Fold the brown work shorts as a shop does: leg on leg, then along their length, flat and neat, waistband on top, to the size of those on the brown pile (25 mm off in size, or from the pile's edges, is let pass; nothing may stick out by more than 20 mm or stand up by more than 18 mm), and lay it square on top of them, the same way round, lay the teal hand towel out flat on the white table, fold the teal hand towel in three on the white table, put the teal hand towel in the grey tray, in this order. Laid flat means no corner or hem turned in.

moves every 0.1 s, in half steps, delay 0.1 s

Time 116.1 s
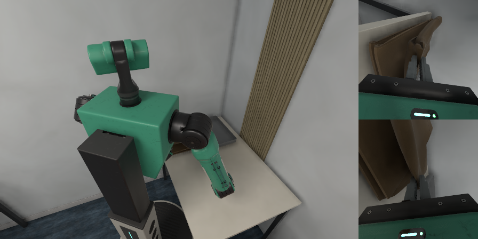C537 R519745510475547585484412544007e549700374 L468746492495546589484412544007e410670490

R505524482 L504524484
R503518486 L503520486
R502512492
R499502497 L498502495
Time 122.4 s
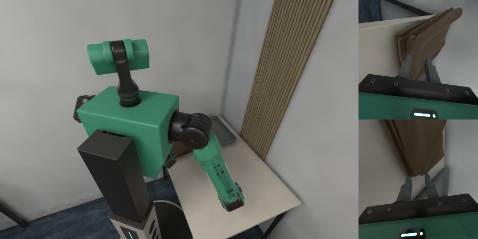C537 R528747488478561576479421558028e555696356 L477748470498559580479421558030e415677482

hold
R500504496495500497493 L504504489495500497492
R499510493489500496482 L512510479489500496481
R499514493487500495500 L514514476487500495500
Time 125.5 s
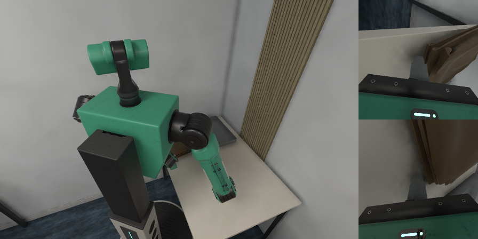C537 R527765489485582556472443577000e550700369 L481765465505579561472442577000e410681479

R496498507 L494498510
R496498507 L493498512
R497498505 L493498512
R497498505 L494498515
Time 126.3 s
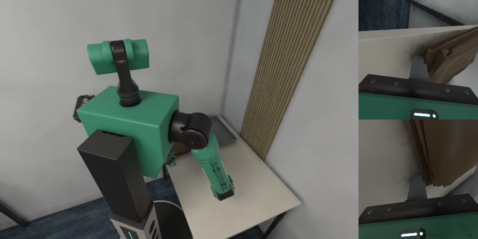C537 R526765492485582556472443577000e548700371 L479765470505579561472443577000e407679482

R497498505 L493498517
R496498503 L494498515
R496498503 L492498514
R495498504 L492498514
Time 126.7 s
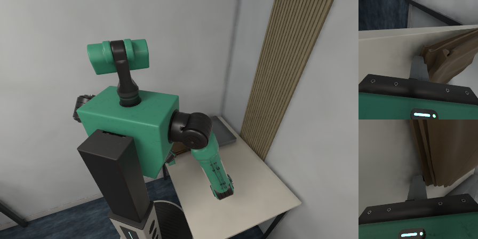C537 R526765493485582556472443577000e548701373 L478765474505579561472443577000e405678484

R497498505 L494498515
R497498505 L494498515
R497498505 L495498513
R497498505 L495498509e500492509
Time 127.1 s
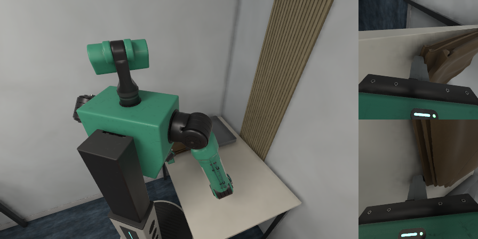C537 R525765495485582556472443577000e547701374 L477765477505579561472443577000e404677485

R498498503 L496498507
R497498501
L497498501
hold
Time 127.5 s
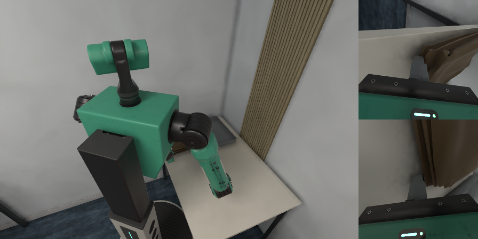C537 R525765496485582556472443577000e547701375 L476765478505579561472443577000e403676486

hold
R500498496 L496498503
R501498494 L496498507
R502498492 L496498507
R500498491 L496498507
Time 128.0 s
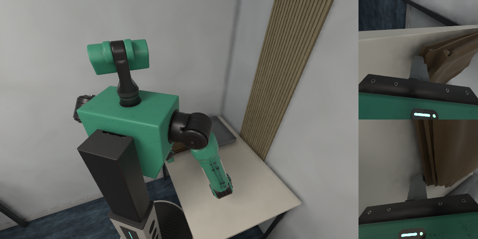C537 R525765495485582556472443577000e547701374 L476765479505579561472443577000e403675486

R500498491 L496498507
R502498492 L496498507
R502498492 L497498505
R502498492 L498498503
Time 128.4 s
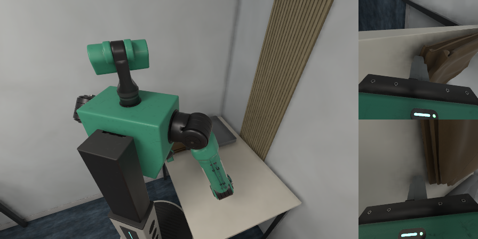C537 R526765493485582556472443577000e548701372 L475765481505579561472443577000e402675487

R500498491 L501498498
R500496491 L504496489
R502492492 L506492481
R503488490 L506488476
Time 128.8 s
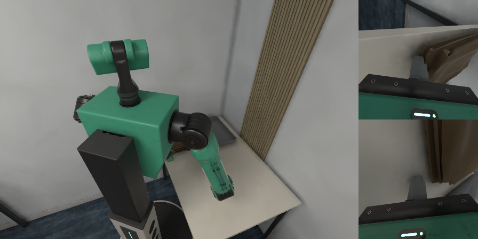C537 R526764492485582556472443577000e548701371 L475764480505579561472443577000e402675487

R501484489 L506484476
R501480489e514494492 L505480478
R502472488503500502500 L503474479503500502500
R502466488507500504500 L502468480508500502500e515496502
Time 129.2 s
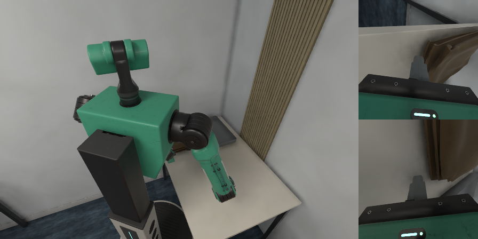C537 R527761490485582556472443577000e550700369 L477761476505579561472443577000e404676486

R503460486508500502500 L500460479508500502500e516492504
R502454488508500502500 L499454481508500502500
R501452489508500502500 L497454485507500504500
R502458492506500501500 L496460486505500503500
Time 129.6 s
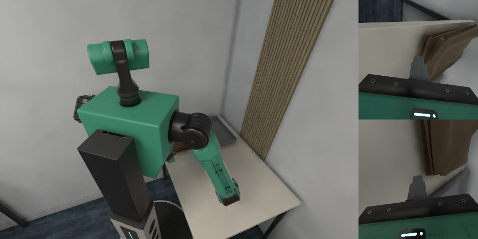C537 R528753487484578560473438574000e553698363 L477753472504576565473438574000e407675486

R500474496 L496476491
L497490498
hold
hold
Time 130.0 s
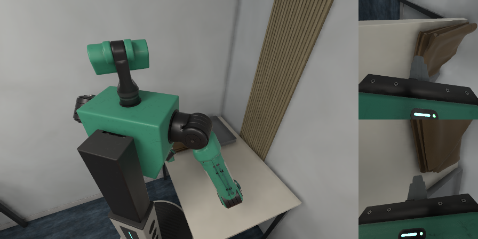C537 R528747486483577562473436572000e555697361 L477747470503574567474436572000e407674487

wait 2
R499498497
R502498497 B500500502
R505498496 B500501503
R506498494500502500500 B500501504
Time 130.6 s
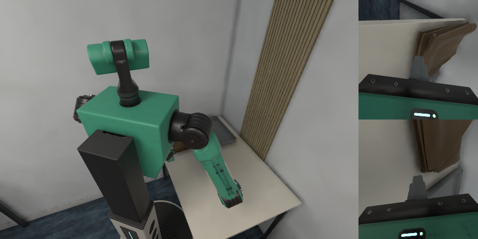C537 R529747486483577562473436572000e555697361 L477747470503574567473436572000e407674487

R509498491 B499501506
R514498492500504500500 B499502507
R518496489 B499503508
R516496488500504500500 B499503510
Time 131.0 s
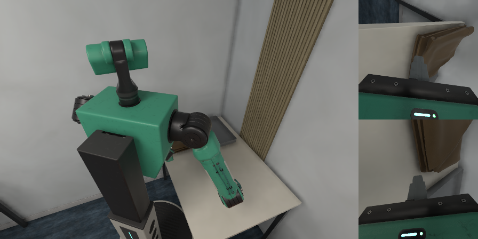C537 R529747486483577562474436572000e555696361 L474747471502574567472436572000e404674486

R519498486500506500500 B499502511
R525498484500506500500 B499503512
R528498483500506500500 B499503513
R529498482500506500500 B499504515
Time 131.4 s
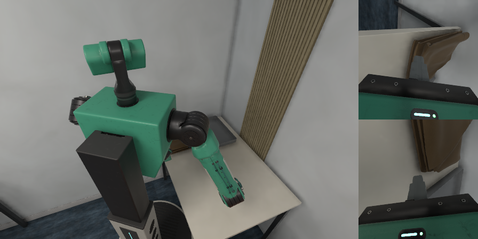C537 R529747486483577562474436572000e556695361 L470747471499574567470436571000e400674485

R530500480500506500500 B499504516
R532498479501506498500e518486480 B499504517
R535498478501508498500 B498504518
R539498476500508500500 B498505519
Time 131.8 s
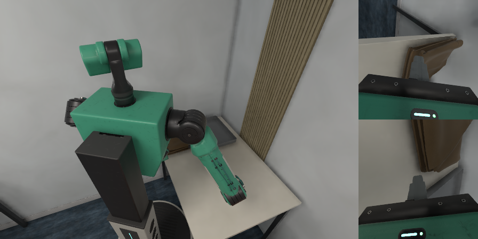C537 R529747486483577562474436572000e558692361 L463747472496574567466436569000e393674482

R538498473500508500500 B498505519
R540498474500508500500 B499505520
R541498475500508500500 L498500499 B498506521
R545498473500510500500 B498506522
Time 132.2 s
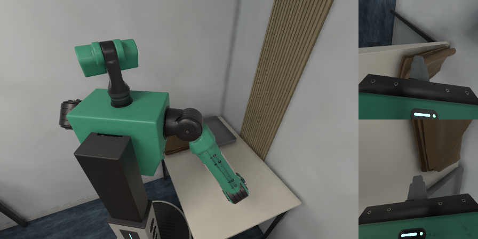C537 R529747485483577562474436572000e560689362 L455747473492574566462436567000e384674479

R544498470500510500500 B498506523
R546496471501510498500 B498505523
R548498472501510498500 B498506523
R547500469500510500500e517476473 B498506524
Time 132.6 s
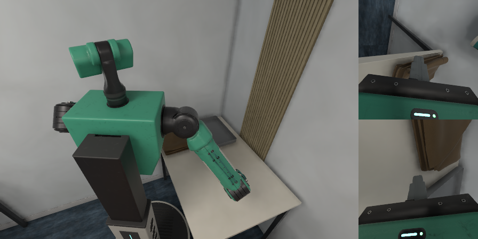C537 R530747485484577562474436572000e561684363 L446748473487574566457436564000e375674474

R547498469500510500500 B498506525
R549496470500510500500 B498506525
R547498469500510500500 B498506524
R547498469501510498500 B498506524
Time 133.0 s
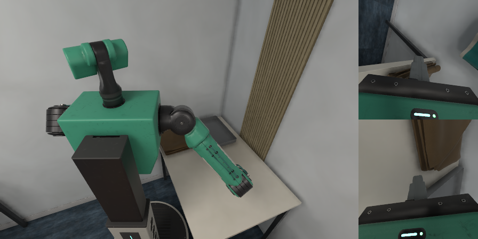C537 R530747485483577562475436572000e563679365 L436748473482574565453436561000e365674468

R550498468501510498500 B498506524
R550498468500510500500 B498506524
R549498470500510500500 B498506525
R547500469500510500500 B498506524
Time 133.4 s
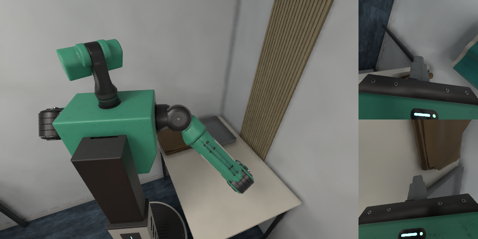C537 R531747485483577562474436572000e563674366 L426748471478574563448436557000e356674462

R544500470500510500500e510476474 B498506523
R546498471501510498500e509476475 B498506523
R545496473501510498500 B498506523
R543498472500510500500 B498506522
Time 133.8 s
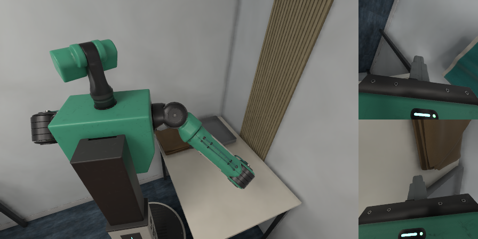C537 R531747485484577562474436572000e564668369 L416747470473574561444436553000e347674455

R541498472500508500500 B498505521
R540498474500508500500 B498505520
R540498474500508500500 B498505519
R537498475500508500500 B498505519
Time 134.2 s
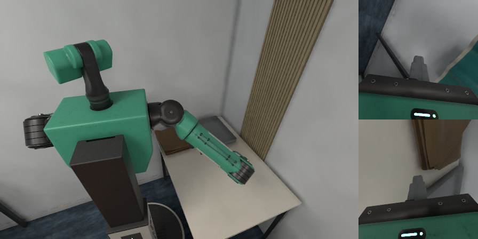C537 R531747485484577562475436573000e563663371 L408748467469574559441436550000e340674448

R533498477501508498500 B499504518
R532498479501508498500 B499504516
R531498481500506500500 B499504515
R529498482500506500500 B499504515
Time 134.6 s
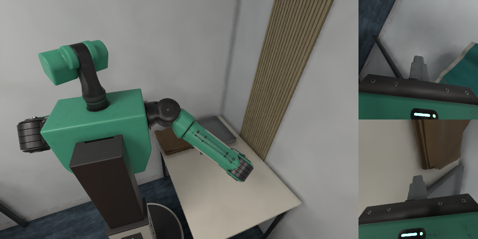C537 R531747485484577562475436572000e562660372 L401748465466574558439436546000e334674442

R527498481500506500500 B499503514
R523498483500506500500 B499503512
R519498486 B499503510
R518498487500504500500 B499503509
